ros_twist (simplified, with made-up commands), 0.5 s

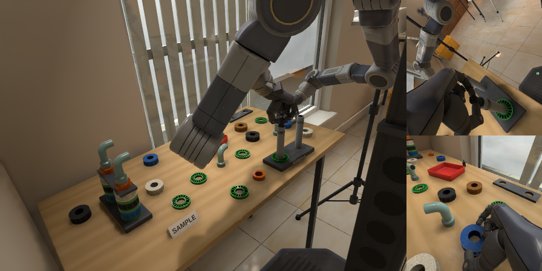R 376 -277 17, -30 52 -80, 87 50 0, 33, tips 16 14 112, 15 80 112, 6 43 74, -10 40 66, -21 39 60. L 232 -33 154, 7 -5 -100, 34 94 -2, 5, tips 18 -32 107, 19 -59 107, 6 -45 63, -10 -43 56, -22 -42 51. Base. Camera -208 634 534, 70 -54 -46, -65 -76 -9

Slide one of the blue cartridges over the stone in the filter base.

right_twist: {linear: {x: 0.000, y: 0.000, z: 0.000}, angular: {x: 0.00, y: 0.00, z: 0.00}}
right_gripper: {position: 0.017}
right_thumb: {thumb_x: 0.000, thumb_y: 0.011, thumb_z: -0.004}
right_index: {index_x: 0.003, index_y: -0.025, index_z: -0.014}
right_middle: {middle_x: 0.000, middle_y: 0.000, middle_z: -0.011}
right_ring: {ring_x: 0.000, ring_y: 0.000, ring_z: -0.011}
right_little: {little_x: 0.002, little_y: 0.002, little_z: -0.008}
left_twist: {linear: {x: 0.000, y: 0.000, z: 0.000}, angular: {x: 0.00, y: 0.00, z: 0.00}}
left_gripper: {position: 0.000}
left_thumb: {thumb_x: 0.000, thumb_y: 0.000, thumb_z: 0.000}
left_index: {index_x: 0.000, index_y: 0.000, index_z: 0.000}
left_middle: {middle_x: 0.000, middle_y: 0.000, middle_z: 0.000}
left_ring: {ring_x: 0.000, ring_y: 0.000, ring_z: 0.000}
left_little: {little_x: 0.000, little_y: 0.000, little_z: 0.000}
cmd_vel: {linear: {x: 0.000, y: 0.000}, angular: {z: 0.000}}
